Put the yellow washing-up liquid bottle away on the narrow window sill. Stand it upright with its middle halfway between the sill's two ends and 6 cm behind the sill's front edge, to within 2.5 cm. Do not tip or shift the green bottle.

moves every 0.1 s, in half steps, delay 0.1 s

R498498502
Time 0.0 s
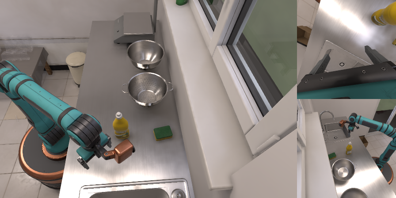C553 R451693316500600500565500576110

R496496504498498496500
R495496508493494492500
R491494513489490485500
R489494519485484481500
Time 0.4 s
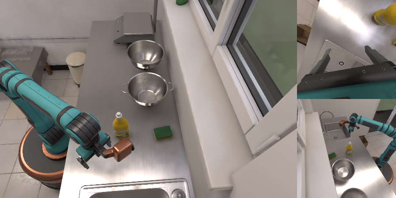C553 R451693317503600498563500577110

R488494525480482475500
R486494529478478469500
R484494533478476465500
R482494535480476465500
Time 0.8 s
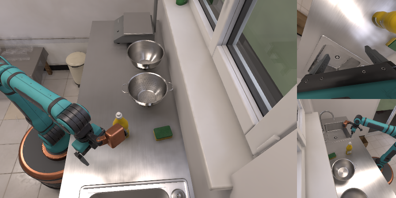C553 R449693321519597488554500584110

R484496537482476465500
R485500539483476463500
R485502541483476463500
R483504543485476461500
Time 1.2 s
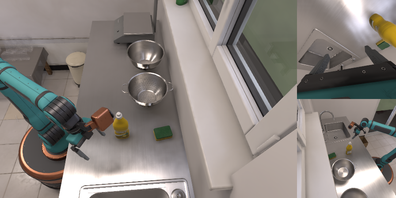C553 R446692327541589482541500591110

R483506545485478461500
R483510547487478461500
R485512549489478463500
R487516551491476462500
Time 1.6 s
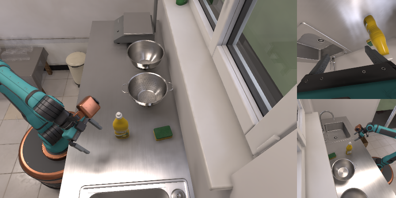C553 R444694335564575482528500596110

R492522553491476460500
R492526557493476460500
R494532559495476460500
R498536560497476460500
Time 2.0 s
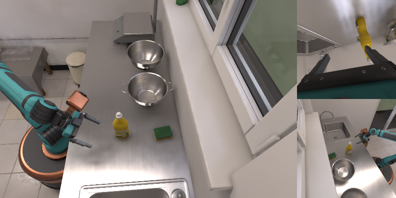C553 R442698344581557489513500599110

R500540560497476462500
R504540556500480464500
R505536550500482470500
R507534542500486476500
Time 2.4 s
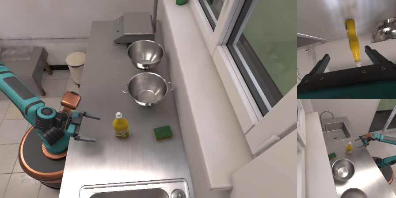C553 R442706355593537500500500600110

R504526532501490482500
R504520524501492488500
R503512516
hold
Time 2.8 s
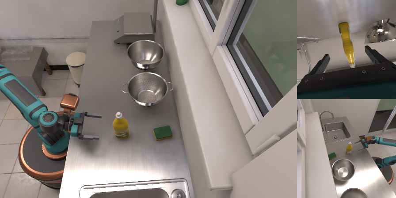C553 R443710360596527506493500600110

R500500502500498498500
hold
hold
R504498502
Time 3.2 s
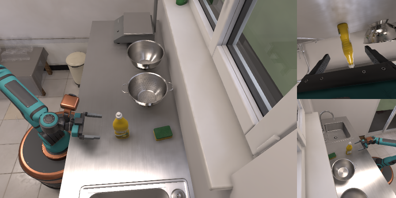C553 R443711361596526507492500600110

R526500504
R554500504
R589502506
R609504507
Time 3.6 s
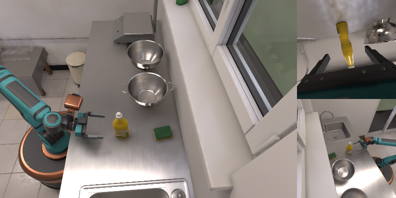C553 R449711361596526507492500600110

R609504509
R595502508500500500483
R573500507
R555498506500500500477
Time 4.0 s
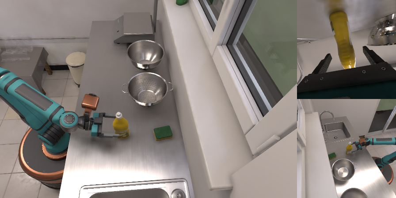C553 R468712362596526507493500600093

R536498504
R520496503
R508498501
hold
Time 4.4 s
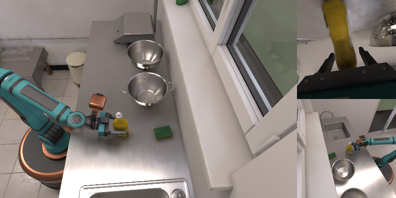C553 R474712363596526507493500600075

hold
R498498500500500500460
R498498502500500500460
R498498502500500500460
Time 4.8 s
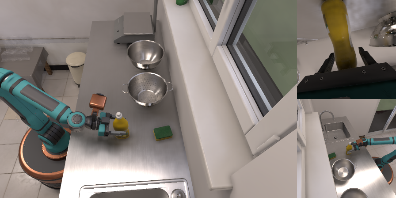C553 R474712363596526507492500600063

R498498502500500498460
R498498500500500498490
R498498500500500500490
R498498500500500500490
